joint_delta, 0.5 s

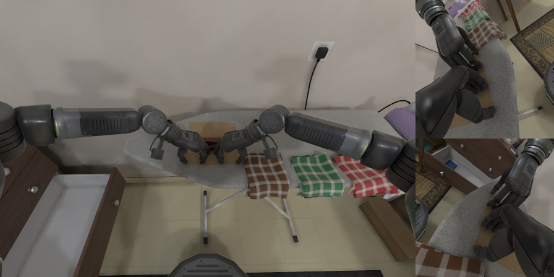R joints 69 40 -85 96 95 -52 -39, 438 -79 897, 0 0 -100, 8 100 0, 42, tips 15 18 124, 21 75 126, 4 75 126, -13 76 122, -27 78 109. L joints 86 35 -109 95 106 -37 -37, 439 50 896, 0 0 -100, -10 100 0, 41, tips 15 -19 124, 21 -75 125, 4 -75 125, -13 -76 122, -28 -78 109. Torso joints 347. Base. Head 0 49. Camera 76 0 1440, 65 0 -76, 0 -100 0

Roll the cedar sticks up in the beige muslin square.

R493497499493498504493501t500500500i500500500m500500500r500500500l500500500 L492499501494499502494501t500500500i500500500m500500500r500499500l500500500 B500500500 E500500
